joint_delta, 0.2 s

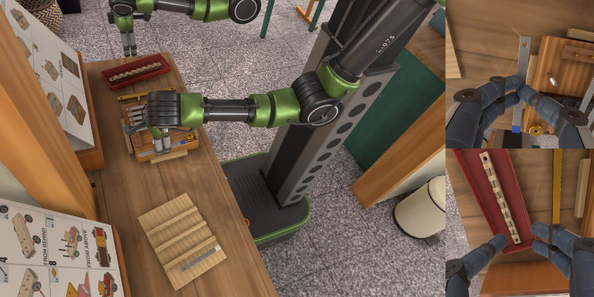R joints 7 10 91 -40 -94 -102, 527 -344 147, 0 0 -100, -1 100 0, 28, tips 0 -23 145, 12 22 147, -12 22 147. L joints -12 10 84 38 -82 106, 525 55 105, 0 0 -100, 8 -100 0, 0, tips 0 6 145, 12 -7 146, -12 -6 147. Torso joints 814. Base. Camera 618 556 808, -30 -51 -81, -92 36 12

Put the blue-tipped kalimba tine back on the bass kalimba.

R500500500500500500501t500500501i500500500m500500500 L426530474491523538501t500491496i500508496m500508496 B500500500
